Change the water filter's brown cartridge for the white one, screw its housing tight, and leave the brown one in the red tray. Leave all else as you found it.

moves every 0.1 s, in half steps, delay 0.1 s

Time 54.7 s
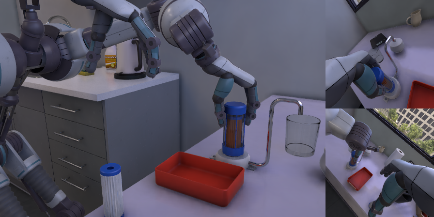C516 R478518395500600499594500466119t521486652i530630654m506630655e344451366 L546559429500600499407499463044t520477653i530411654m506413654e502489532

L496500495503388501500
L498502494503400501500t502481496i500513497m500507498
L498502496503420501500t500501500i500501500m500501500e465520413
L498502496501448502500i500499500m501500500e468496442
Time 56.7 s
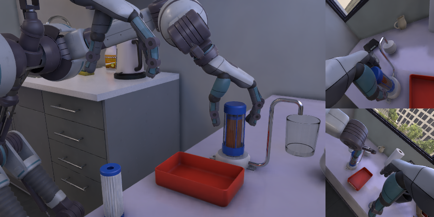C516 R478518395500600500594500466119t521486652i530630654m506630655e344451366 L545559428500600502400500502073t521488653i530395655m506395654e504490542

L501500502496596502500
L503498501496588502500
L503500501496582502500e510544552
L504500500496574502500
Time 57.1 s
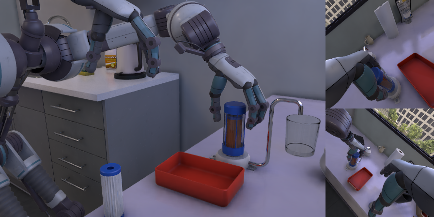C516 R478518395500600500594500466119t521486652i530630654m506630655e344451366 L545559428501600502430499572073t521488653i530395655m506395654e508499561

L502500499496570502500
L503502501499568503500
L502502499499570503500
L502502499499572503500t500495500i500503500m500503500e507554474
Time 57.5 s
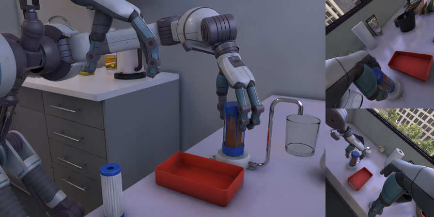C516 R478518395500600500594500466119t521486652i530630654m506630655e344451366 L545559429501600501468500595073t521488653i530395655m506395654e510507563

L502504499501576502500t500493500i500505500m500505500
L502500499500574500500i500505500m500505500
L498502496501562502500t500496500i500505500m500505500
L499502498501544502500t500497500i500505500m500505500e497514451
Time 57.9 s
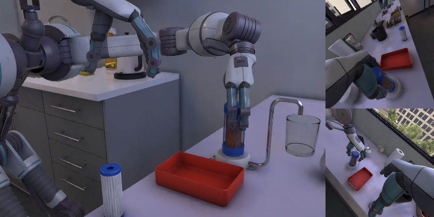C516 R478518395500600500594500466119t521486652i530630654m506630655e344451366 L545559428501600500521500598062t521483653i530400655m506400654e511517555

L499500498501522502500t500497500i500505500m500505500
Lt500497500i500505500m500505500
Lt500501500i500505500m500505500
Li500505500m500505500
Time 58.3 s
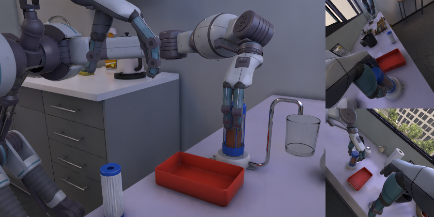C516 R478518395500600500594500466119t521486652i530630654m506630655e344451366 L545559428500600500540500592052t521480653i530407655m506407654e510519549

L500500500500496500500i500505500m500505500
L500500500500480500500i500499500m500505500
L501500502500460500500m500505500
L501500502500442500500i500498500m500501500e501472556
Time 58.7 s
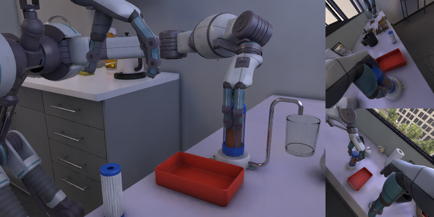C516 R478518395500600500594500466119t521486652i530630654m506630655e344451366 L545559428500600500535500594050t521482653i530410655m506412654e510519551

L501498502500428500500t501486499i500510499m500504499
L499498503500424500500t502472495i500520496m500508497e494440550
L498496501498426501500t503463490i499525493m500513495
L498498501498430501500
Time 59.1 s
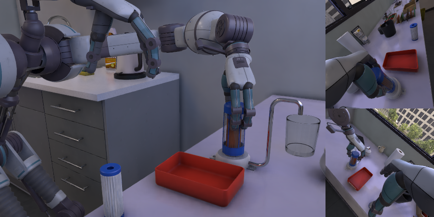C516 R478518395500600500594500466119t521486652i530630654m506630655e344452366 L545559428500600501488499599046t521477653i530410655m506412654e510511561

L498496501499430498500t504463490i499526493m501515496e489438505
L497496499499428498500
L497498499500424500500
L497498499500416500500e496480463
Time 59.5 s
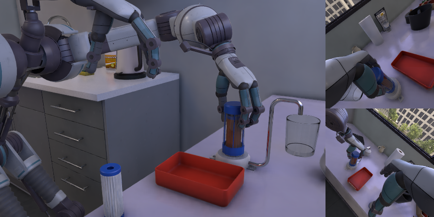C516 R478519395500600500594500466119t521486652i530630654m506630655e344452366 L546559428500600500441500581044t521476653i530411655m505413655e508499562

L496498500502410499500
L497500499502400499500e489474420
L495500498503394501500
L495500498503390501500e479480385
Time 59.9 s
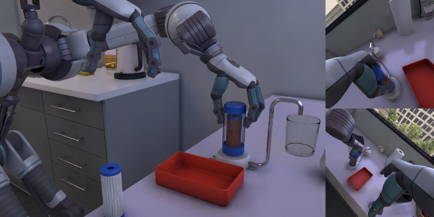C516 R478518396500600500594500466119t521486652i530630654m506630655e344451366 L546559429499600499402500520044t521477653i530411655m505413655e506493547

L497500497504390500500e472482378
L497500497504390500500e466488374
L497500497503390501500
L496500495503390501500
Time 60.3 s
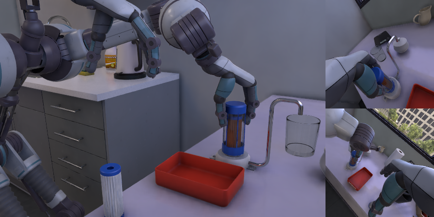C516 R478518395500600499594500466119t521486652i530630654m506630655e344451366 L546558429500600499411499454044t521477653i530411655m505413655e502491529

L497502497503392501500t503471493i499520495m501511496e467542388
L497502497503410501500t501490499i500507499m500504499e460510402
L496502495503432501500t500501500i500499500m500500501e456486419
L498502494501462502500m500499500
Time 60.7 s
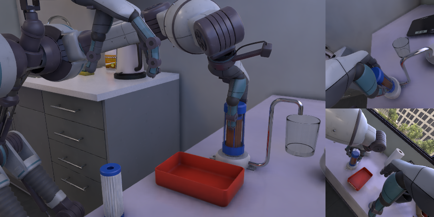C516 R478518395500600499594500466119t521486652i530630654m506630655e344451366 L546558429500600500471500404046t520478653i530410655m505412655e493495505

hold
Lt500501500i500501500m500500499
L499502498500500500500t500503500i500499500m500498500
Lt501506500i500495500m500493500
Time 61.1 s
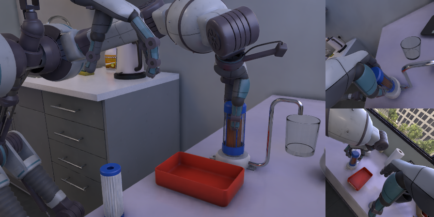C516 R478518395500600500594500466119t521486652i530630654m506630655e344451366 L546558429500600500482500402049t521479653i530408655m505410655e492495502

Lt501507500i500491499m501488500
L497500499500504500500t501507500i500490500m501488500
L498500501500524500500t500505500i500492500e512496525
L500500500500548500500i500496500e526504548
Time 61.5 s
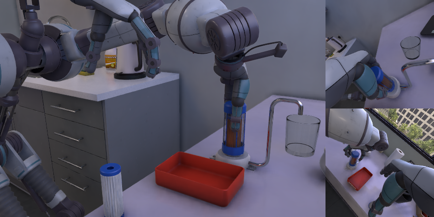C516 R478518395500600500594500466119t521486652i530630654m506630655e344451366 L545558428500600500481500402066t521486653i530399655m506399655e492495502

L500500500500576500500
L500498500498598501500
L498494501498610501500
L499496503497612499500
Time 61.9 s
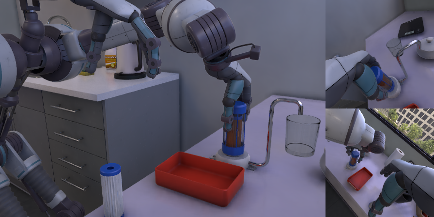C516 R478518395500600500594500466119t521486652i530630654m506630655e344452366 L546559428500600501436500423073t521489653i530395655m506396655e498493516

L499498503497610499500e529482618
L501500502498610501500
L500500500498610501500e522508618
L501502502496608502500
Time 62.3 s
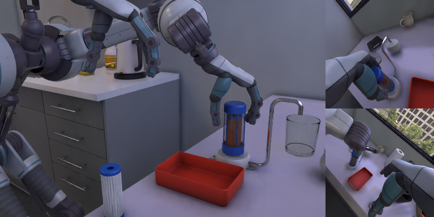C516 R478518395501600500594499466119t521486652i530630654m506630655e344451366 L545558428500600501400500492073t521489653i530395655m506396655e504489539

L501498502496600502500e516530597
L501500502496592502500
L503498501496584500500
L503500501496578502500e511550543
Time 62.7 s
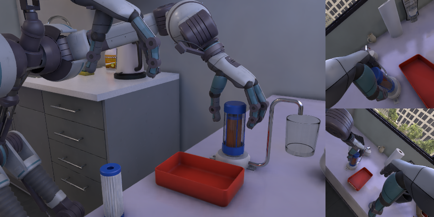C516 R478518396500600500594500466119t521486652i530630654m506630655e344452366 L545558428501600502420499560073t521489653i530395655m506396655e507495558

L504500500496572502500
L504502500499570503500
L504502500499568503500e509554494
L502502499499570503500t500498500i500501500m500502500
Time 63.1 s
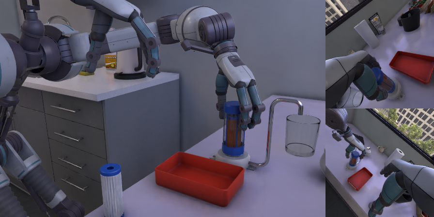C516 R478518395500600500594500466119t521486652i530630654m506630655e344451366 L545558428501600501463500593073t521489653i530395655m506396655e509505563

L501502497498574501500t500494500i500505500m500505500
L501504497501576502500m500505500
L502502499501568502500t500495500i500505500m500505500e500532442
L499502498501554502500t500496500i500505500m500505500
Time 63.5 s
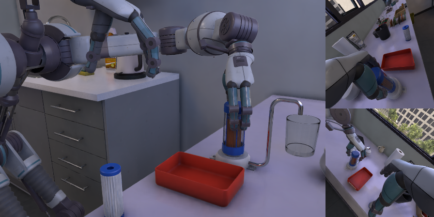C516 R478518395500600500594500466119t521486652i530630654m506630655e344451366 L545558428501600500515500599064t521484653i530399655m506400655e511517557

L499500498501532502500i500505500m500505500
Lt500497500i500505500m500505500
Lt500496500i500505500m500505500
Lt500496500i500505500m500505500
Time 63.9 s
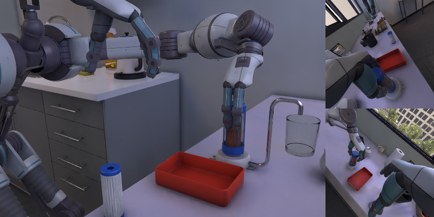C516 R478518395500600500594500466119t521486652i530630654m506630655e344451366 L545558428500600500540500592054t521481653i530405655m506406655e510519549

L500500500500500500500t500501500i500505500m500505500
L500500500500490500500i500501500m500506500
L500500500500472500500t501493499i500504499m500502499
L501498502500450500500t502476496i499512497m500505498e501476551
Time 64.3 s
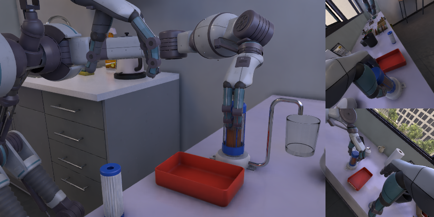C516 R478518395500600500594500466119t521486652i530630654m506630655e344451366 L545558428500600500538500593050t521481653i530409655m506412655e510519550

L499498503500432500500t503464491i499521494m500509496
L499496503498424501500t504461489i499523494m500511496
L498496501498426501500t504462489i500525493m500512496e494440539
L497496499500428500500
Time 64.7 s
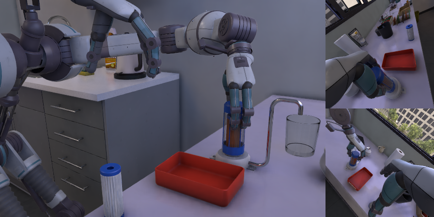C516 R478518395500600500594500466119t521486652i530630654m506630655e344451366 L546559428500600501495499600045t521476653i530410654m506412654e510513560

L497496499499430498500
L495496498499430498500
L497496497500428500500e487440484
L497498497500422500500
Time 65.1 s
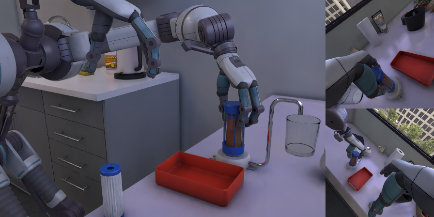C516 R478518395500600500594500466119t521486652i530630654m506630655e344451366 L546559429500600500446500584044t520476653i531410654m505412654e509500563

L495498498502416499500
L497498497502408499500e484452429
L496498495502400499500
L496498495503394501500e477466391
